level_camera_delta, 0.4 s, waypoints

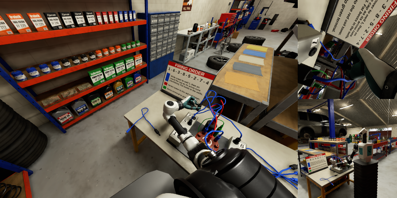R 343 522 492, 94 15 -30, 31 -5 95, 6, tips 12 33 123, 15 63 125, 7 45 63, -10 43 56, -22 42 51. Base. Head -30 42. Camera 725, 0 67 74, 100 0 0

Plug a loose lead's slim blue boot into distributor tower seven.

R500500500500500500494t508537481i509456473m500500500r501499501l500500500 B500500500
